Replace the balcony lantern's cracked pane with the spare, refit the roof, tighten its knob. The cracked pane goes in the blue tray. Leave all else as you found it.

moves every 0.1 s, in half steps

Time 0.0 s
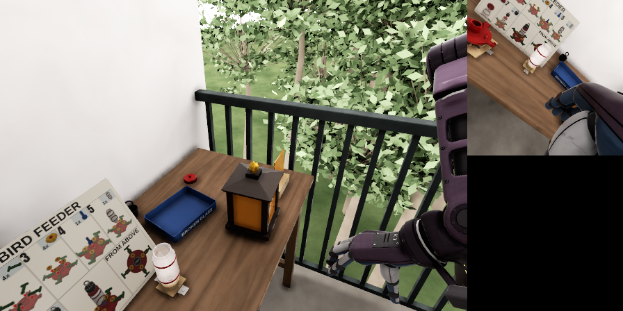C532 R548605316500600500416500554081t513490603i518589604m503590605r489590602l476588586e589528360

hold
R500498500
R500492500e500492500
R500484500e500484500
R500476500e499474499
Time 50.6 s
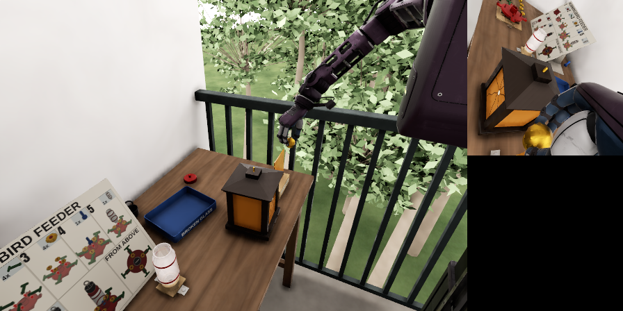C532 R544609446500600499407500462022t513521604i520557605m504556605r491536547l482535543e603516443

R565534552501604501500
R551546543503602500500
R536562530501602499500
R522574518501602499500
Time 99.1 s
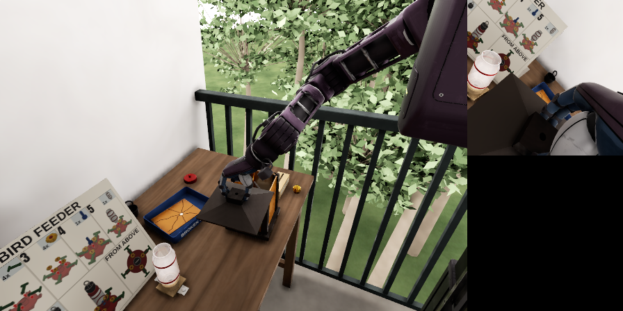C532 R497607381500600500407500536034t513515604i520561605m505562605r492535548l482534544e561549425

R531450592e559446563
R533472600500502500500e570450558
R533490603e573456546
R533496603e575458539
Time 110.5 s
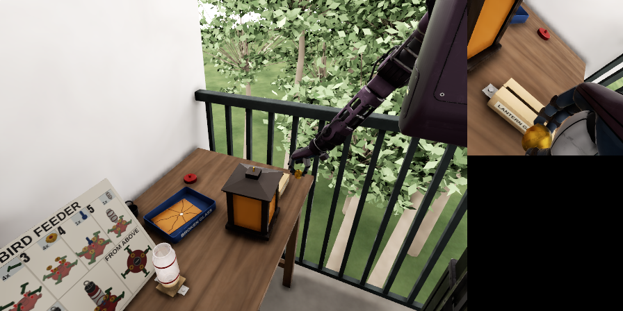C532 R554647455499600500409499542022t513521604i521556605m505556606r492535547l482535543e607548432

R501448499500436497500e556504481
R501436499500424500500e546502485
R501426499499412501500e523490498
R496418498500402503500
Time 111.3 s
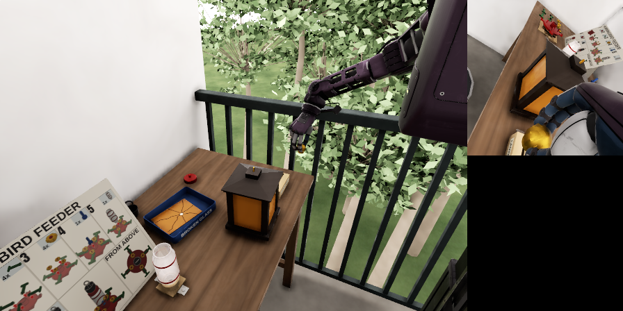C532 R554618454499600501436500423022t513521604i520556605m505556605r492536547l482535543e610541435

R463434469499396499500t502520494i498489497e424476527
R448450459499406499500e414472525
R437462450499416499500e409464522
R426472438500420500500e396458518
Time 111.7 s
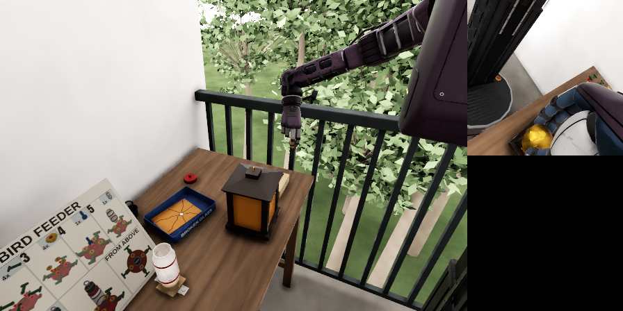C532 R543609446500600500496500400022t513521604i520556606m505556605r492536547l482535543e594536440

R416476431500420500500e377450509
R411478425500416500500e360448494
R408480422500412500500e345446475
R420484432501408499500e346444455
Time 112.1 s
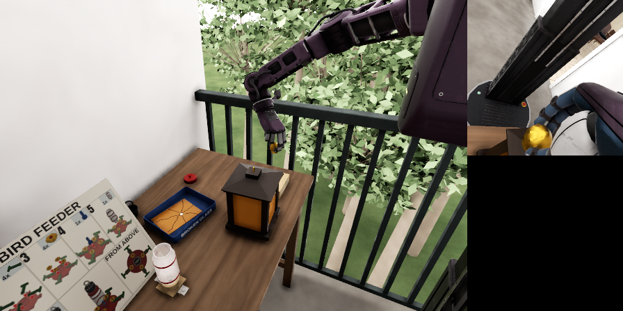C532 R525605431499600500553500415022t513521604i520556606m505556605r492536547l482535543e567526439

R434486444501400499500t501519494e352448438
R451490456501394499500e379458432
R463492463500392500500e405468436
R469494469500392500500
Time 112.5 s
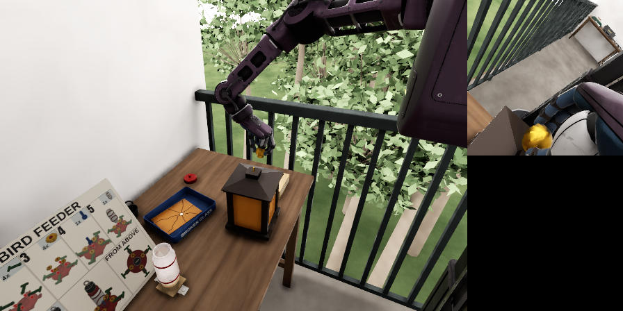C532 R515604423500600500596500474022t512521604i520556606m505556605r492536547l482535543e541516427

R470496471500394500500
R473498474501394499500
R480498478501392499500
R488498487500392500500
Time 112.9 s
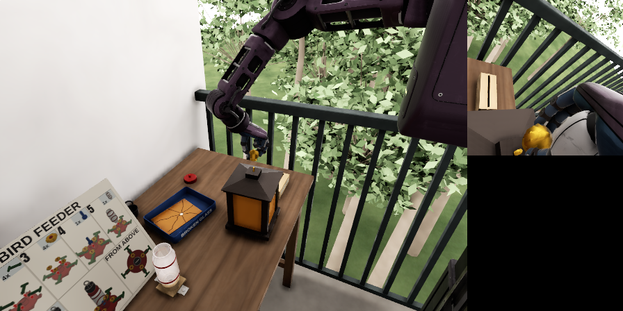C532 R509603419500600500588500547022t512521604i520556605m505556605r492536547l482535543e533512418

R497498494500394500500
R503500497500394500500e507478510
R503500497500394500500e522490526
R500500497500394500500e526490531
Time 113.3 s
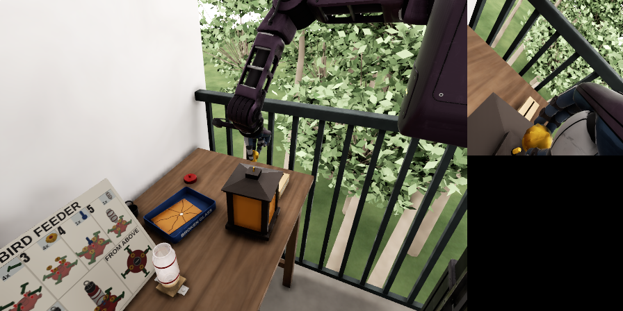C532 R510604419501600500532500595022t512521604i520556605m505556605r492536547l482535543e533507420

R499500499501392501500e527488532
R500500497501394501500
R499500496499394501500
R499500496499406501500
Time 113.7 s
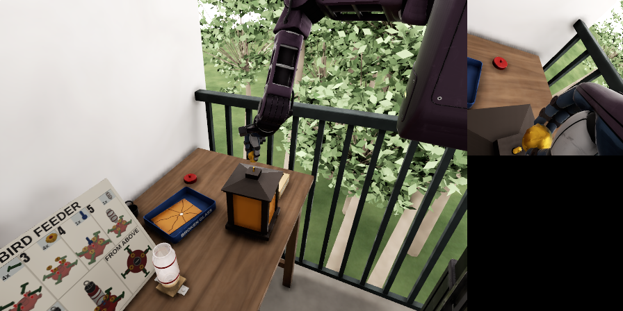C532 R509604419500600500459500591022t512521604i520556605m505556605r492536547l482535543e541506427

R501500499501422501500
R501500499501448501500e561518542
hold
R499498499
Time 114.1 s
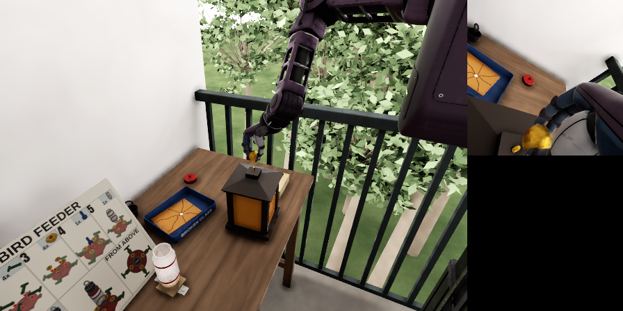C532 R510604419500600500433500575022t512521604i520556605m505556605r492536547l482535543e552509435

R497498497500500500500
hold
hold
hold
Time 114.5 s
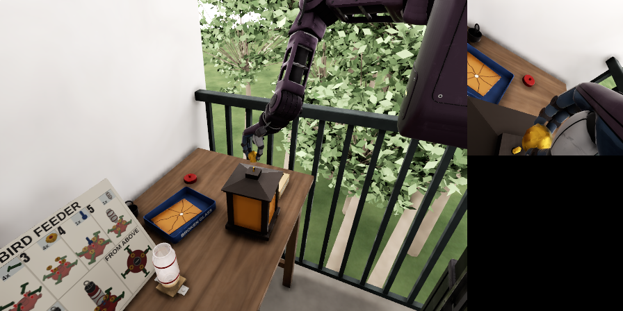C532 R509604419500600500433500575022t512521604i520556605m505556605r492536547l482535543e552509435

hold
R503498497
hold
hold
R500500497
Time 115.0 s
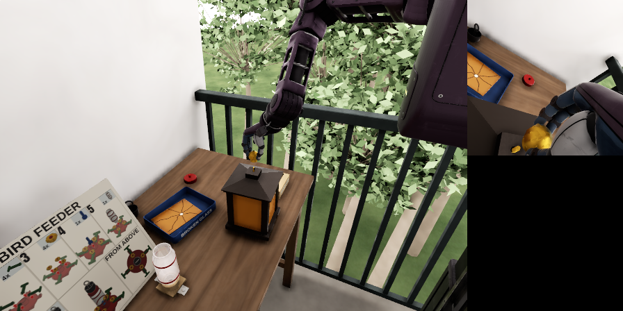C532 R510604419500600500433500575022t512521604i520556605m505556605r492536547l482535543e552509435

R502506496
R502512496e508520503
R502516496e513528505
R501518499e513526505
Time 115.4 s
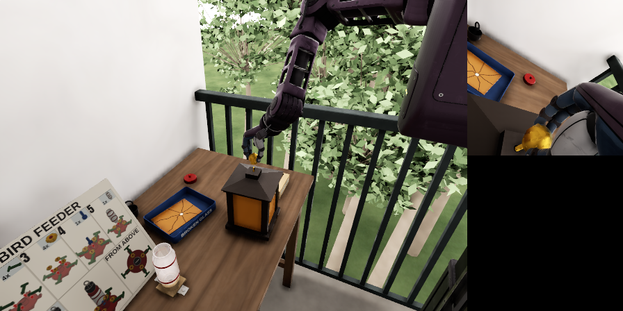C532 R510606419500600500434500575022t512521604i520556605m505556605r492536547l482535543e553512436

R500518497e511526503
R500514497e511522503
hold
hold
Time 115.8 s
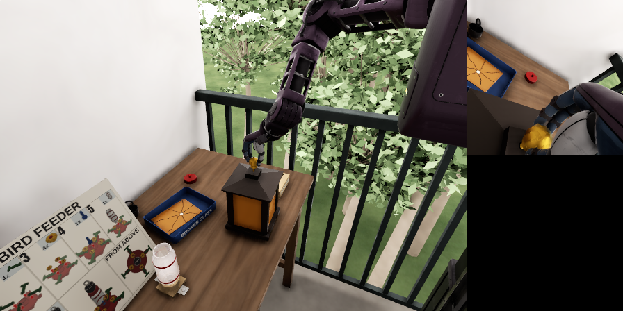C532 R510610419500600500433500575022t512521604i520556605m505556605r492536547l482535543e555516436

hold
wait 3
R500498494
hold
hold
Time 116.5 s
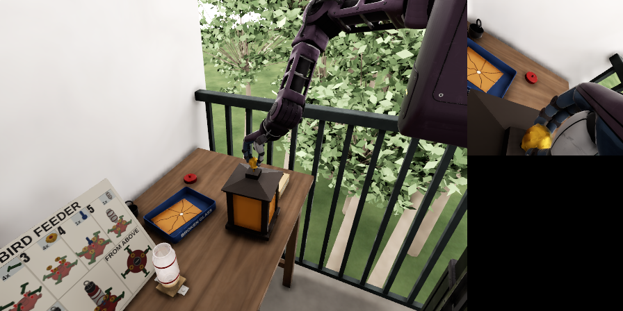C532 R510609418500600500433500575022t512521604i520556605m505556605r492536547l482535543e555516436

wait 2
R501500499
R500502500e513512505
R500504500e515516505
R501506499e514518503
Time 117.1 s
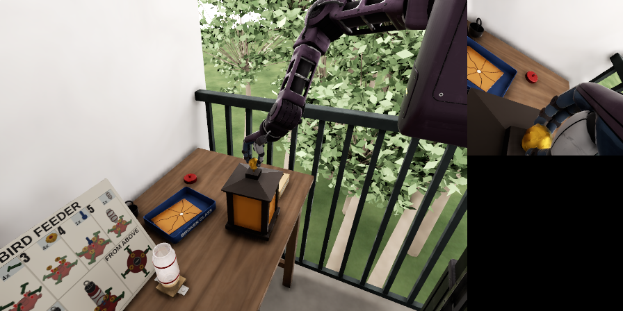C532 R510610419500600500433500575022t512521604i520556605m505556605r492536547l482535543e556518436

R501508499e511514503
R500510497e511516503
R500508497e513520502
R501508499e511518500
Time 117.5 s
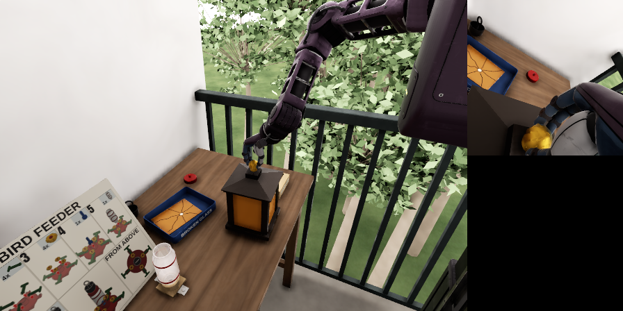C532 R510612418500600500433500575022t512521604i520556605m505556605r492536547l482535543e558521437

R501506499
hold
hold
R500500497500508500500
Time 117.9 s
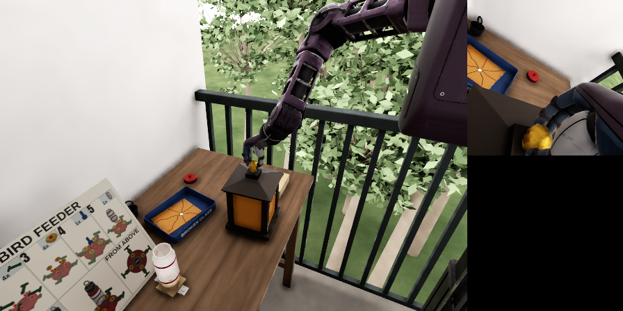C532 R510613418500600500434500575022t513521604i520555605m505555605r492536547l482535543e559522437

R500500497500518500500
R500500497500536500500
R500500497500554500500
R500500497500580500500e453512470
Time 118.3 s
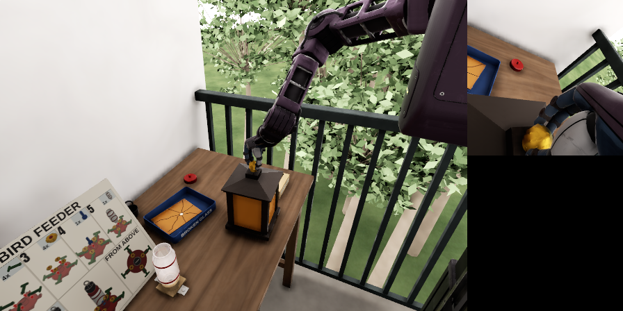C532 R510613418500600500459500591022t512521604i520555605m505555605r492536547l482535543e557525435

R500500497500600500500e425492455
R500500497500612500500e413478445
R501500499501616499500e424478445
R501500499501616499500e444490451
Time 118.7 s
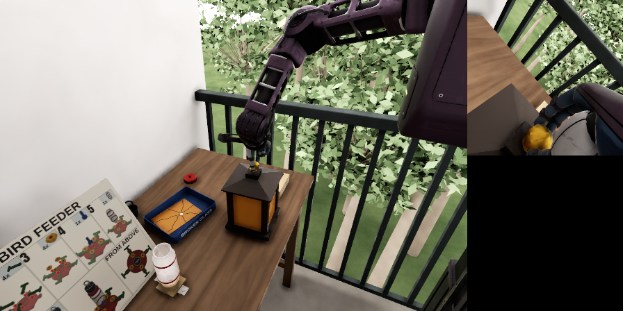C532 R510613419500600500535500594022t511521604i520555605m505555605r492536547l482535543e541522425

R501500499500616500500e459496459
R501500499499616501500e469502466
R501500499499616501500e480504475
R503500497500614500500e485510481
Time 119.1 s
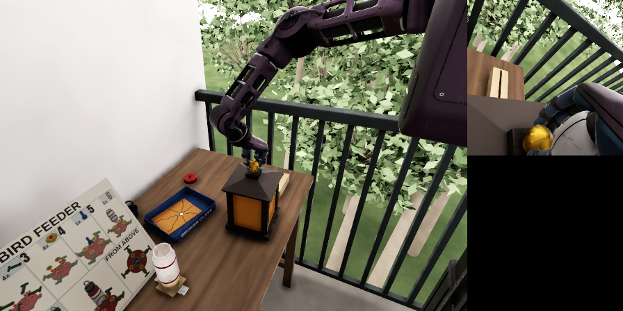C532 R510613419499600500592500539022t511520604i520555605m505555605r492536547l482535543e535522418

R503500497499616499500e495514489
R503500497497614500500e503518500
R503500497499616501500t504520494m501490496
R502500496501616501500
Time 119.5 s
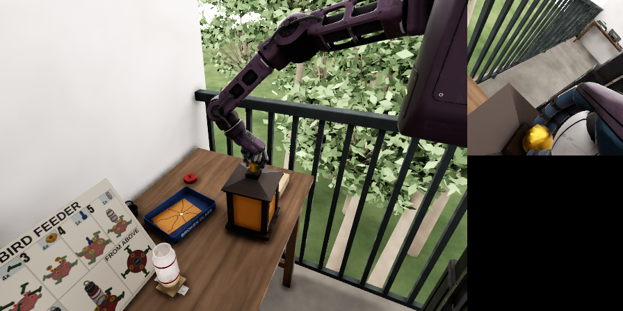C532 R510613418500600500591500459022t511520604i520555605m505555605r492536547l482535543e535525418

R502500496500616500500
R503502497499614501500e549500550
R503502497499616501500
R503500497500616500500t505520494m499491496e580492565
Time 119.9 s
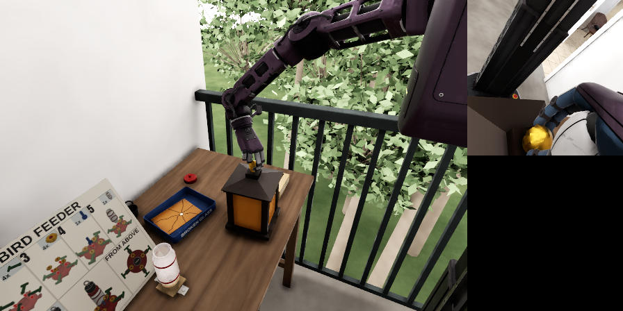C532 R510613418500600500534500406022t511520604i520555605m506556605r492536547l482535543e545526427

R503500497500614500500
R502500496500616503500
R502500496500616503500t505521494i497489496m500490496
R502500496500616503500
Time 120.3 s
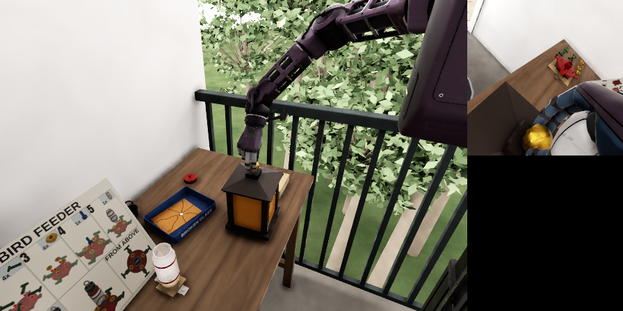C532 R510613418500600500455500411022t512521604i520555605m506556605r492536547l482535543e562523438

R502500496500616500500
R500500494499616501500
R500500494499616501500
R499500496500616503500e499486501
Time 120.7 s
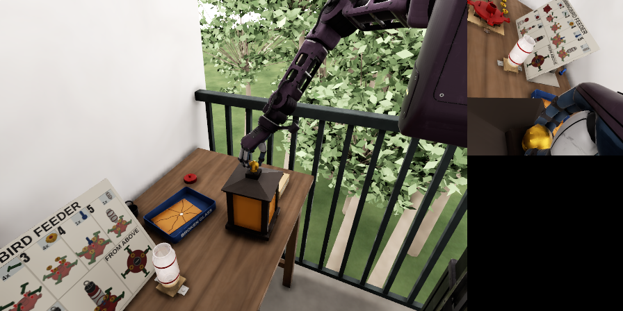C532 R509613418499600499404499471022t513520604i519555605m506555605r492536547l482535543e567516441

R499500496501616501500e517528501
R500500494501616499500e537566498
R502500496501616499500i499490497m500492497e529582490
R502500496500614500500
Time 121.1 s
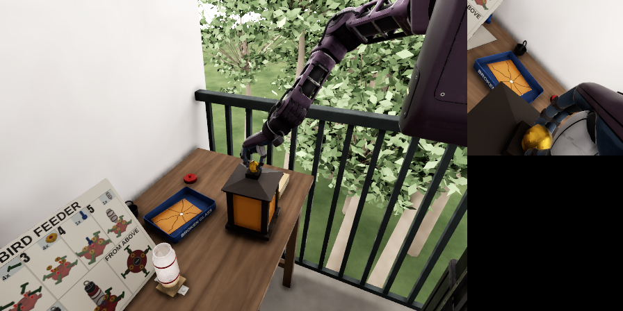C532 R509613418500600500414500550022t513520605i519555605m506555605r492536547l482535543e571525441

R502500496500616500500e463554469
R500502494500614500500e433528464
R499502493500610500500e393484455
R500500494501590499500e387454455
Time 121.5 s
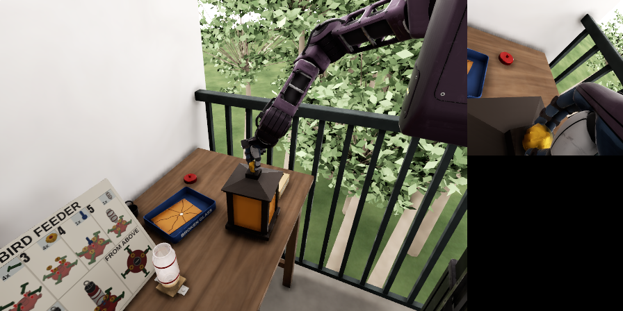C532 R510613418499600499474501597022t513521604i520556605m506556605r492536547l482535543e559530434

R500500497501570499500e407454459
R500500497501540499500
R500500497501516499500
hold
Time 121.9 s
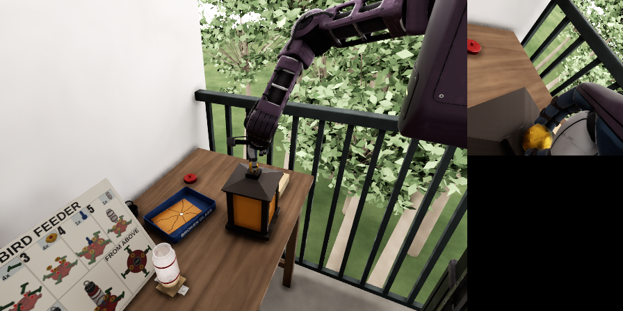C532 R510613419500600500499500600022t513521605i520555605m506556605r492536547l482535543e547525429

hold
Rt501512497i499494498m499495498
R502500496500494500500t500501500i500499500m500499500
R502500496500484500500t500498500i500502500m500502500e500490503
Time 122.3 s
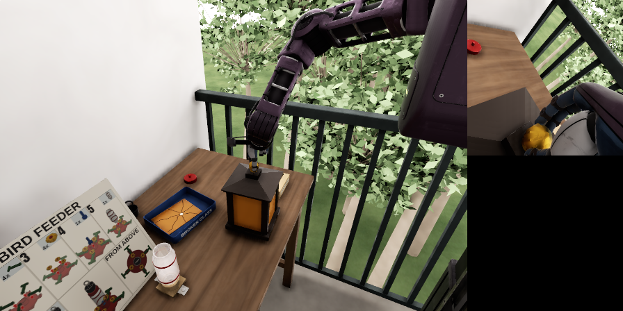C532 R510613418500600500497500600024t513520605i520557605m506556605r492536547l482535543e547525429

R502500496500470500500t500496500i500504500m501504500
R500500494500450500500t499495500i500506500m500506500r500500501l500500501
R502500496500430500500t499497500i500505500m500506500l500499503e532490525
R502500496500408500500t499499500i500503500m499503500r500498505e565500540
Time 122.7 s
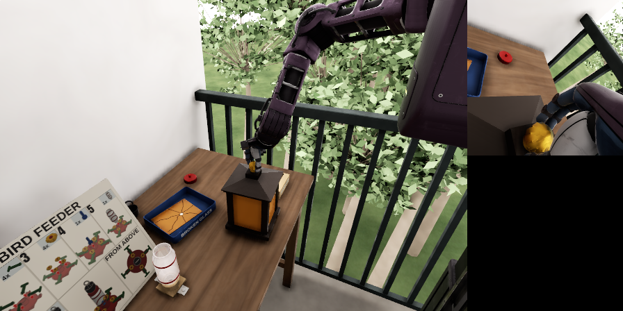C532 R510613418500600500459500591035t513515605i520562605m506562605r492536548l482534544e550522432

R500500497500396500500r500499503l500499505e596512550
R501498499500388500500t500501500r500497504l500500503e610516548
R501498499501386501500r500498503e605510539
R499498499500386503500l500500501
